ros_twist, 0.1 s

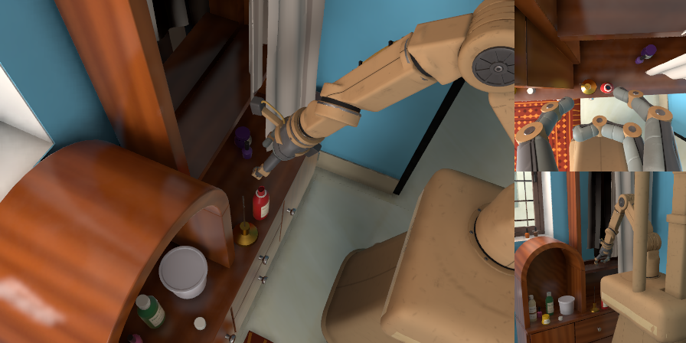R 465 -6 726, 48 -3 -88, -1 -100 3, 24, tips 0 -36 120, 10 21 123, -10 -18 89. Camera 293 399 1375, 22 -48 -85, -90 -43 0

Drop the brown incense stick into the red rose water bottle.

twist: {linear: {x: 0.054, y: 0.032, z: -0.213}, angular: {x: 0.08, y: -0.26, z: 0.33}}
gripper: {position: 0.022}
thumb: {thumb_x: 0.000, thumb_y: 0.011, thumb_z: -0.007}
index: {index_x: 0.000, index_y: 0.000, index_z: 0.000}
middle: {middle_x: 0.000, middle_y: 0.000, middle_z: 0.000}
